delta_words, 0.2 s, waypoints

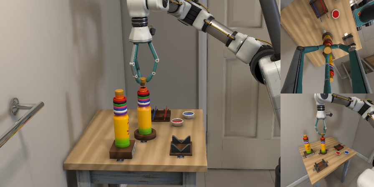R -10 401 1447, 0 100 0, 42 0 -91, 23, tips 0 -16 198, 15 10 199, -17 10 199. Camera 636, -1 30 95, 100 5 0

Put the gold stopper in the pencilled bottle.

R right 1 down 7 tipaway 0 open 1t500526490i465479482m537478481
